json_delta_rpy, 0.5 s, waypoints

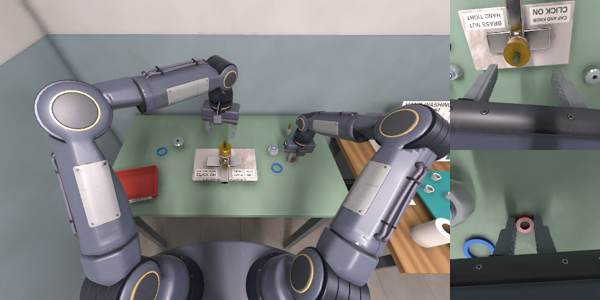R 527 -303 13, 0 0 -100, 0 -100 0, 23. L 490 11 220, 0 1 -100, 17 99 1, 72. Base. Head 0 52. Camera 49 -1 693, 61 0 -79, 0 -100 0

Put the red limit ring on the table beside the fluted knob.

{"right": {"position": {"x": -0.2, "y": 0.7, "z": -0.2}, "grip": 0.16}, "left": {"position": {"x": -7.7, "y": -13.4, "z": -63.1}, "rotation": {"roll": -0.3, "pitch": 0.1, "yaw": -32.3}}, "base": {"forward": 0.0, "left": -0.1, "turn_left": 0.0}, "head": {"pan": -0.1, "tilt": -0.1}}
